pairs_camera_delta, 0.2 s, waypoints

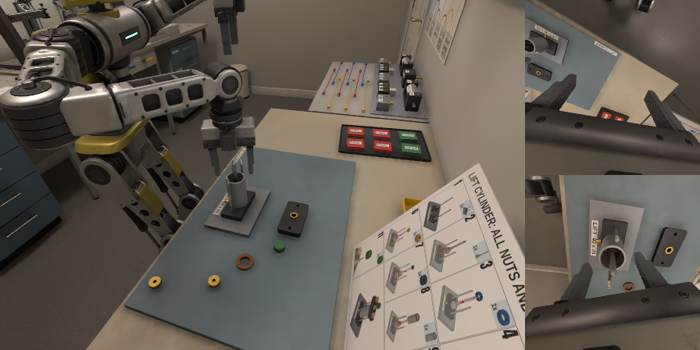R -67 -15 658, 5 80 60, 100 -6 0, 68. L -86 -359 763, 5 80 60, 7 -60 80, 110. Base. Camera 526, -5 -80 -60

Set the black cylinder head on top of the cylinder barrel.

R: position x=+0 y=-28 z=-22 rotation rx=+0.0 ry=-0.1 rz=+0.1 | base forward=+0 left=+0 turn_left=+0.0
